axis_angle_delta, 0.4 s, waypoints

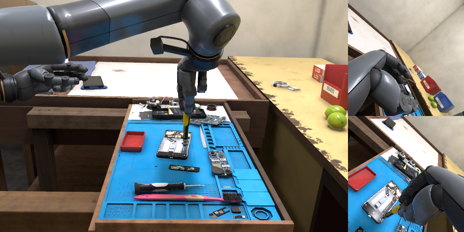R 747 -163 126, 3 7 -100, 31 95 8, 4, tips 16 35 123, 24 56 125, 6 54 125, -14 43 56. L 549 23 160, 89 -45 -2, -45 -89 -5, 43, tips 17 -17 124, 26 -76 125, 6 -76 125, -13 -40 67. Camera 451 -746 353, 39 85 -36, 91 -40 3

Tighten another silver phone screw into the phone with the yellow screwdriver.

right position: 0.1 0.0 -0.2; rotation: 0.01 0.01 -1.00 18.2; gripper: 0.0; thumb: 0.1 1.1 -0.3; index: 0.0 -0.7 -0.3; middle: 0.0 -0.5 -0.2; ring: 0.0 0.0 0.0
left position: 0.0 0.0 0.0; thumb: 0.0 0.0 0.0; index: 0.0 0.0 0.0; middle: 0.0 0.0 0.0; ring: 0.0 0.0 0.0
